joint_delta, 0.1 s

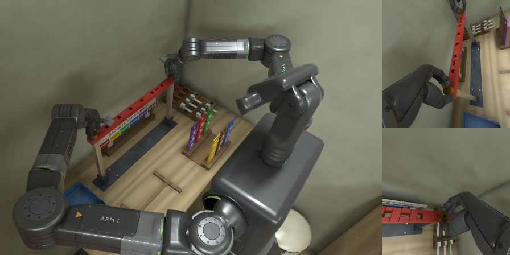R joints 98 59 -101 99 58 -71 73, 543 -352 312, 0 0 -100, 90 -43 0, 19, tips 15 29 124, 24 65 126, 6 62 124, -10 42 56, -22 42 51. L joints 95 36 -98 87 97 -48 -6, 541 81 314, 0 0 -100, -56 83 0, 20, tips 16 -29 124, 24 -63 125, 6 -65 125, -10 -42 57, -22 -42 51. Torso joints 374. Base. Camera -45 472 1127, 32 -59 -74, -80 -59 11

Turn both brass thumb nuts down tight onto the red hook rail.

R497437503468488359692485t504512497i498490497m500498499r499501500l500500500 L428467615394611372187485t499488497i499506499m500506498r500500500l501501500 T499 B500500500
